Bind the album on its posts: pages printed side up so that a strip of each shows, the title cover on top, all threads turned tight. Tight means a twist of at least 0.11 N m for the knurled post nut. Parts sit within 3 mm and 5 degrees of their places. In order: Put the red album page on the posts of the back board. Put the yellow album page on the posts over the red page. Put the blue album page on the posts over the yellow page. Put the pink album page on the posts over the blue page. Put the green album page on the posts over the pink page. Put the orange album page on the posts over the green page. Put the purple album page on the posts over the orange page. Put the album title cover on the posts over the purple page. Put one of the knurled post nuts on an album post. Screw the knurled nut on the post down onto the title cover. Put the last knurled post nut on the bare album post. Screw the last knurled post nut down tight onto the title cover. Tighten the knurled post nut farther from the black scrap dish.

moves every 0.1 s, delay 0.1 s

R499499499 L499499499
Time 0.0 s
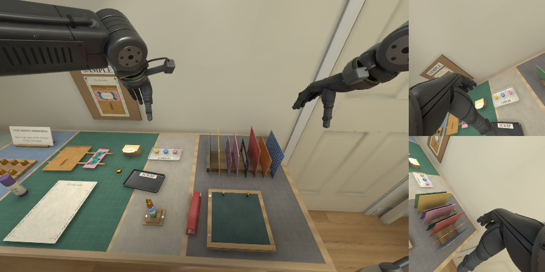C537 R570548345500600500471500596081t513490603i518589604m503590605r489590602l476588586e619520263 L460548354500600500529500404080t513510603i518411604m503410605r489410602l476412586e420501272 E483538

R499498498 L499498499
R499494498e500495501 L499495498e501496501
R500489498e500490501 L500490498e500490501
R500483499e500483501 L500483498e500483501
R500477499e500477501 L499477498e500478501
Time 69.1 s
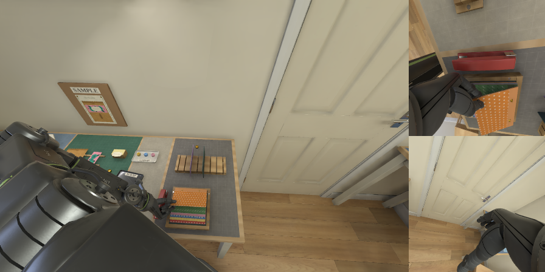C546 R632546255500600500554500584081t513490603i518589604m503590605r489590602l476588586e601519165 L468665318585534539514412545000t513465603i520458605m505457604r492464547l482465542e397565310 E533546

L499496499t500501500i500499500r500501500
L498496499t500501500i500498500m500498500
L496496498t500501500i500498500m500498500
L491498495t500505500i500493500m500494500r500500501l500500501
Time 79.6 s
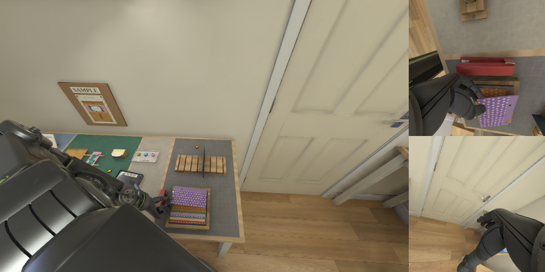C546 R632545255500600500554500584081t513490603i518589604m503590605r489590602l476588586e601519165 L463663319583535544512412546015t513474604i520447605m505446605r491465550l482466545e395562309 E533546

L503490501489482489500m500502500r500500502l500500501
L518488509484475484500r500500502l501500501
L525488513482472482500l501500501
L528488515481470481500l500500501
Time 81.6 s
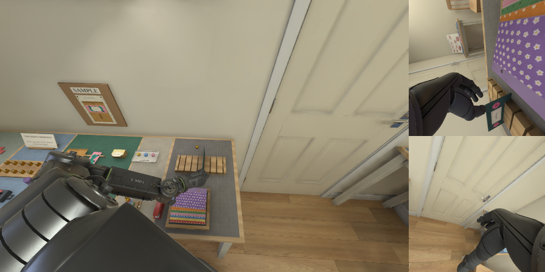C546 R632546255500600500554500584081t513490603i518589604m503590605r489590602l476588586e601519164 L495657348510556583400503509014t513474604i520447605m505448605r491466555l482467550e407588309 E533546

hold
hold
hold
L499504507501505496500
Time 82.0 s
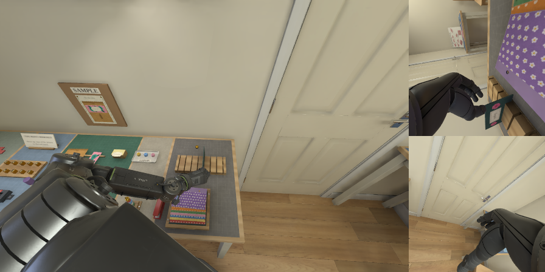C546 R632546255500600500554500584081t513490603i518589604m503590605r489590602l476588586e601519164 L496657350507558581400506505014t513474604i520447605m505448605r491466555l482467550e408589309 E533546

L498508514501510493500
L498513519
L499515520
L501514517500503499500
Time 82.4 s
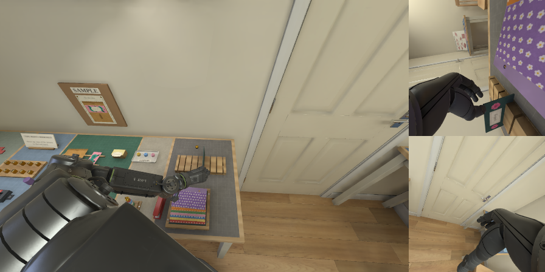C546 R632546255500600500554500584081t513490603i518589604m503590605r489590602l476588586e601519165 L496658353516556581401511511014t513474604i520447605m505448605r491466555l482467550e408590308 E533546

L502510514t500498500i500503500m500502500
L501506509t500496500i500505500m500504500
Lt500496500i500505500m500504500
L500501501t500496500i500505500m500505500
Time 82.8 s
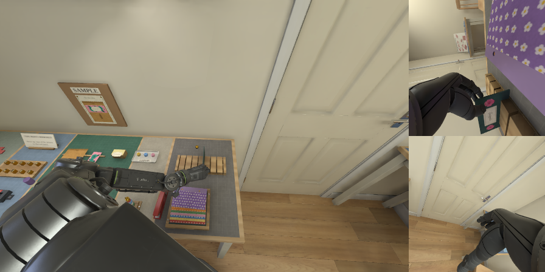C546 R632546255500600500554500584081t513490603i518589604m503590605r489590602l476588586e601519164 L497662358518556581402512514010t513473604i520449605m505449605r491466555l482467550e411593308 E533546

Lt500496500i500505500m500505500
Lt500496500i500506500m500505500
Lt500496500i499504500m500505500
Li499501499m500499500
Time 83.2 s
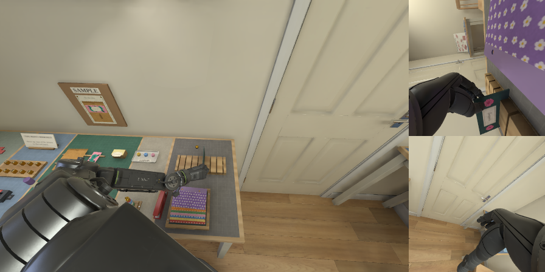C546 R632546255500600500554500584081t513490603i518589604m503590605r489590602l476588586e601519164 L497663358519556581402512514001t513468604i521454606m505454606r491466555l482467550e411593308 E533546

Lt502484493i497510495m500508495r500500499l500500499
Lt505468482i495518491m499516490r500500497l500500498
L499497500t507460470i493524486m498522485
L498486499l501500498e495489506
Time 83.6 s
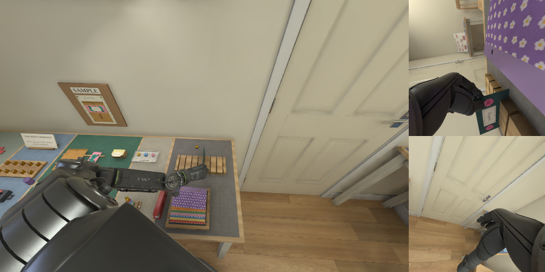C546 R632546255500600500554500584081t513490603i518589604m503590605r489590602l476588586e601519164 L497663358518556581402512514000t513465604i520455605m506455605r492466554l482467549e411593308 E533546

L497473496i493524486r500500498l501500498e490480509
L496466483r500500498
L495465467t507462472r500500498l500500498
L494469449
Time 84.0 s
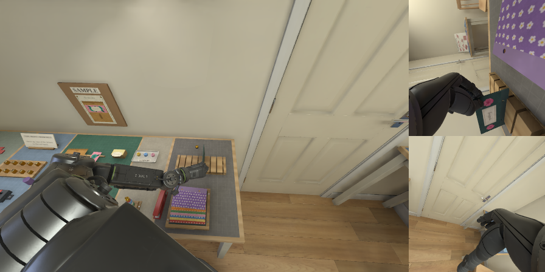C546 R632545255500600500554500584081t513490603i518589604m503590605r489590602l476588586e601519164 L497657357519556581402512514000t513464603i520456606m505456605r492466551l483467546e408588310 E533546

L493474436501502501500m498522485r500500498l500500498
L488481434506508505500
L484488440512515510500
L480495457517522514500r500499498l500499499
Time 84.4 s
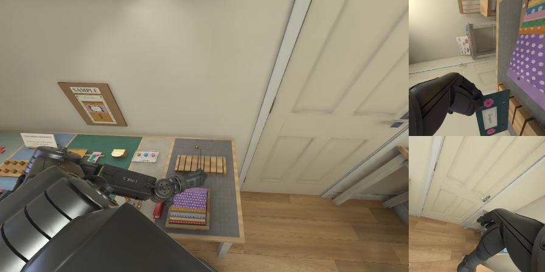C546 R632545255500600500554500584081t513490603i518589604m503590605r489590602l476588586e601519164 L495648340519555581402511516000t513464603i520456606m505455605r492466549l482467544e403581309 E533546

L478501472519526517500
L478505484521528518500
L477507490521529519500
L478508493521529519500
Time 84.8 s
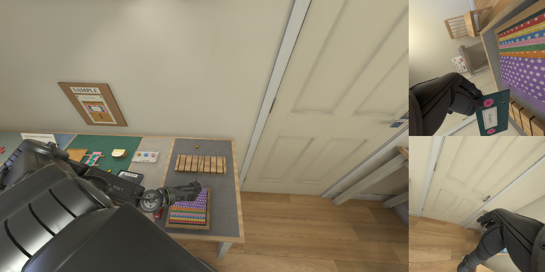C546 R632545255500600500554500584081t513490603i518589604m503590605r489590602l476588586e601519165 L489647329532544584409489540000t513464603i520456606m505455605r492465548l482466544e399574308 E533546

L477508493521529519500
L477508494521528519500
L477507494521528519500
L478507494521528519500
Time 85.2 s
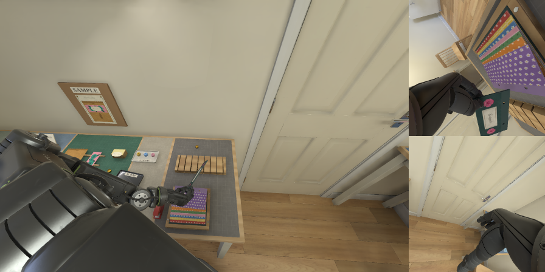C546 R632545255500600500554500584081t513490603i518589604m503590605r489590602l476588586e601519165 L483649327550533580430461560000t513464603i520456606m505455605r492465548l482466543e397568309 E533546

L478506494521529519500
L478507495521529519500
L478506495521528519500
L478506495521528519500
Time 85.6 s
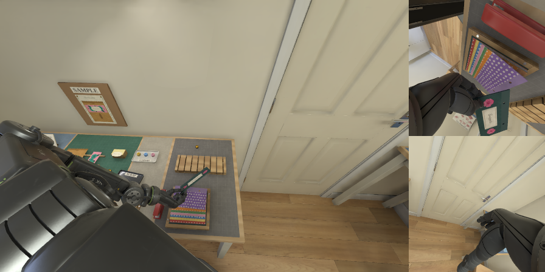C546 R632545255500600500554500584081t513490603i518589604m503590605r489590602l476588586e601519165 L477651325567528569460435565000t513464603i520456606m505455605r492465548l482466543e396562309 E533546

L478506495521528519500
L478509495521528519500
L480512495520527518500
L484519496516522514500
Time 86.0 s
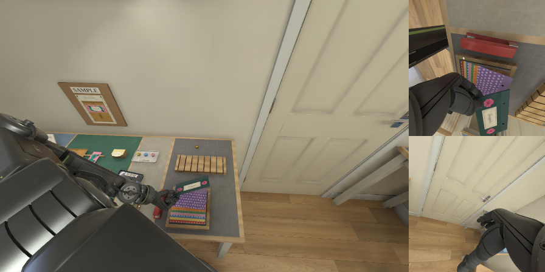C546 R632545255500600500554500584081t513490603i518589604m503590605r489590602l476588586e601519165 L471653323579529554494417555000t513464603i520456606m505455605r492465548l482466543e395558310 E533546

L489523497511515509500
L494519498506509505500t506463473m498522484r500499499l500499499
L497512498
hold
